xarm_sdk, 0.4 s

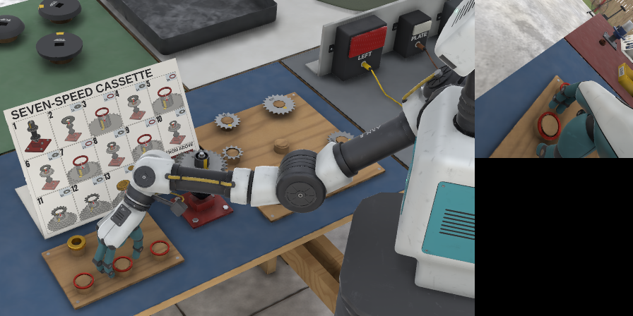R 613 -41 27, 1 1 -100, 53 85 2, 56, tips 15 12 124, 24 82 125, 6 82 125, -9 40 66, -21 39 60. Base. Camera 120 1005 1296, 18 -74 -65, -97 -26 3
arm.set_servo_cartesian([613.0, -41.1, 27.5, 179.0, 0.3, 148.2])
arm.set_gripper_position(494)
arm.move_thumb(15.2, 11.6, 124.3)
arm.move_index(23.9, 82.5, 125.4)
arm.move_middle(6.3, 82.2, 125.2)
arm.move_ring(-9.5, 40.2, 65.9)
arm.move_little(-21.3, 38.9, 59.5)
base.move(0.0, 0.0, 0.0)

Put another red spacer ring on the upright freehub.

arm.set_servo_cartesian([613.0, -41.0, 26.7, 179.0, 0.3, 148.2])
arm.set_gripper_position(370)
arm.move_thumb(15.2, 17.2, 124.4)
arm.move_index(24.0, 78.3, 125.6)
arm.move_middle(6.3, 78.1, 125.4)
arm.move_ring(-9.5, 40.1, 65.9)
arm.move_little(-21.1, 39.1, 58.7)
base.move(0.1, -0.1, 0.0)
